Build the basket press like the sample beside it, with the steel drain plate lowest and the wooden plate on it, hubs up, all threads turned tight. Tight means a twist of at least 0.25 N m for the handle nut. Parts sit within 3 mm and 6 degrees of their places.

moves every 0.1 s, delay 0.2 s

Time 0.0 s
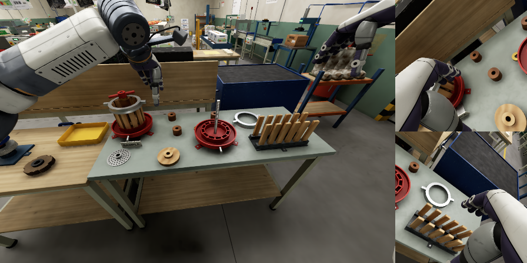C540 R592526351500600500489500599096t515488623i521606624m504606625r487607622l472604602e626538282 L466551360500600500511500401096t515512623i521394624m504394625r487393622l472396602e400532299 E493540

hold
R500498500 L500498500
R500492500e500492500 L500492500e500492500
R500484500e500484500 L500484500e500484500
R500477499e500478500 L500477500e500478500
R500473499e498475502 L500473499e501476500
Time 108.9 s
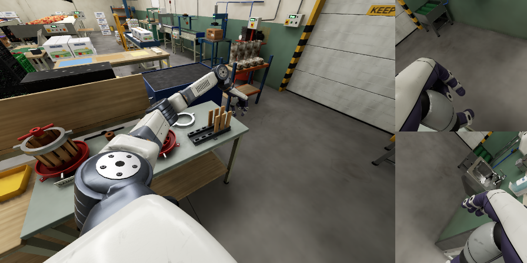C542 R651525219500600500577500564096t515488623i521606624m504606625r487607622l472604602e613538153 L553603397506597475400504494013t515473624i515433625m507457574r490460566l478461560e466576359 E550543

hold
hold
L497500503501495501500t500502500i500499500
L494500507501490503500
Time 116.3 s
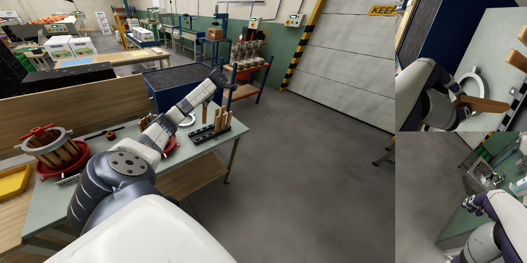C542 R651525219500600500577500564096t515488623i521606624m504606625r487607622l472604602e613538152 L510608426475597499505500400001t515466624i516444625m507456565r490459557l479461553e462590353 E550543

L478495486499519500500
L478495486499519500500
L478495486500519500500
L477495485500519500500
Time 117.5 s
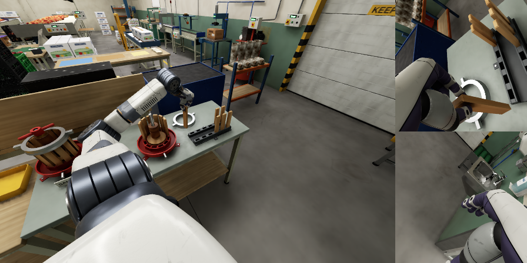C542 R651525219500600500577500564096t515488623i521606624m504606625r487607622l472604602e613538153 L482602408483597518429500430001t515466624i516444625m507455563r490457556l478459551e414586335 E550543

L476500487500519500500
L476501487500519501500
L476502487500519501500
L476504488500519500500
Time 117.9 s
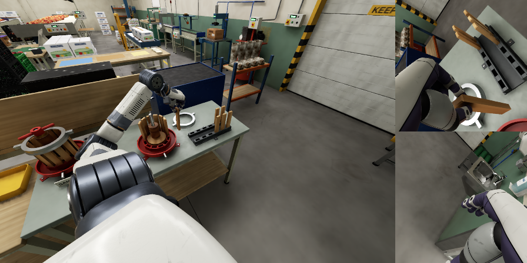C542 R651525219500600500577500564096t515488623i521606624m504606625r487607622l472604602e613538153 L472602403489597522413501451001t515466624i516444625m507455563r490457556l478459551e412594328 E550543

L477506489500519500500
L478510490499519501500
L481514492499518501500
L488516495500514500500e496501494
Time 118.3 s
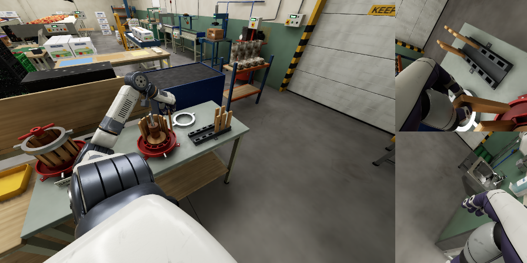C542 R651525219500600500577500564096t515488623i521606624m504606625r487607622l472604602e613538153 L462603398495597524403501477001t515466624i516444625m507455563r490457556l478459551e410598322 E550543

L494516498500509500500
L498510499500505501500
L500504500
hold
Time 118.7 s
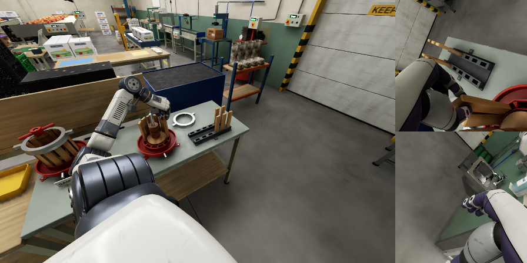C542 R651525219500600500577500564096t515488623i521606624m504606625r487607622l472604602e613538153 L457609395500597524400500498001t515466624i516444625m507455563r490457556l478459551e409599320 E550543

hold
hold
L500500500500499500500
L502501499
L503502498500498500500
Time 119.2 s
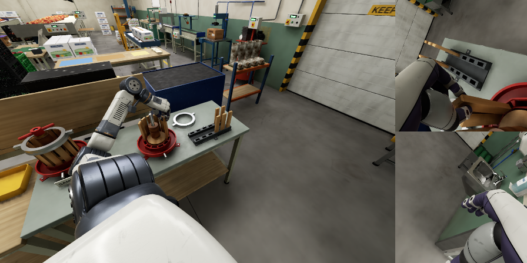C542 R651525219500600500577500564096t515488623i521606624m504606625r487607622l472604602e613538153 L457610395499597524400500499001t515466624i516444625m507455563r490457556l478459551e409599320 E550543

L503502498
L502503498
L500504499500499500500
L499505500500499499500
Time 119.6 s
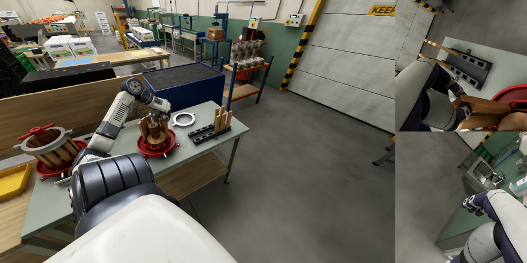C542 R651525219500600500577500564096t515488623i521606624m504606625r487607622l472604602e613538153 L458611395499597525400500497001t515466624i516444625m507455563r490457556l478459551e409600319 E550543

L499505500
L499505501499500499500
L499505501499500499500
L499505501
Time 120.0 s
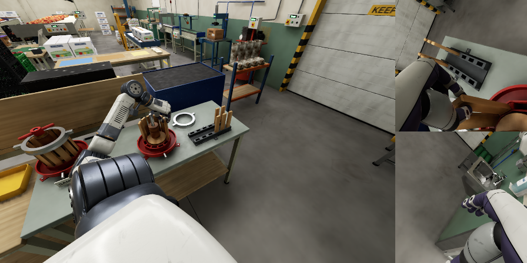C542 R651525219500600500577500564096t515488623i521606624m504606625r487607622l472604602e613538153 L458613395500597524400501496001t515466624i516444625m507455563r490457556l478459551e409601318 E550543

L499506500500500499500
L498506500
L498506500499500499500
L499505501499500499500
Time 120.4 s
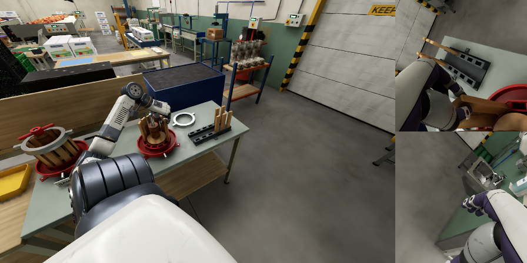C542 R651525219500600500577500564096t515488623i521606624m504606625r487607622l472604602e613538153 L457615395501597524400502496001t515466624i516444625m507455563r490457556l478459551e409602317 E550543

L499505501
L499505500500500499500
L499505500
L500504500
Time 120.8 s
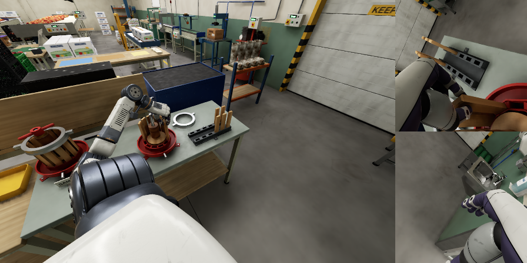C542 R651525219500600500577500564096t515488623i521606624m504606625r487607622l472604602e613538153 L457618395502597523400503496001t515466624i516444625m507455563r490457556l478459551e409603317 E550543

hold
hold
hold
Lt503484495l500499500
hold
